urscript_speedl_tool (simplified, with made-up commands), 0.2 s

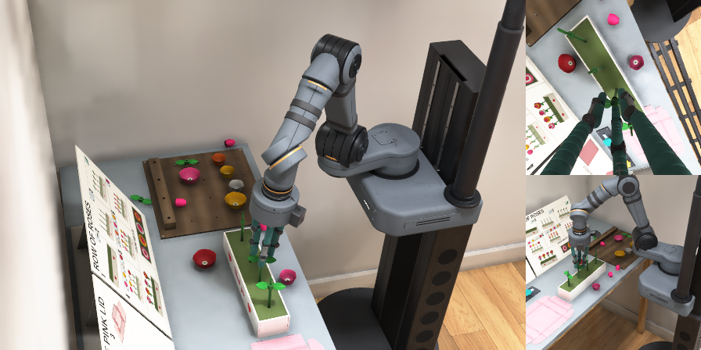R 53 1195 1178, -10 99 3, 88 8 46, 27. Base. Camera 1332, 3 63 77, 100 -5 0

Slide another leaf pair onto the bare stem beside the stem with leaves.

speedl(in_tool([-0.002, 0.001, 0.023, 0.00, 0.00, 0.00]), a=5)
rq_move(213)
set_base([0.000, 0.000, 0.00])
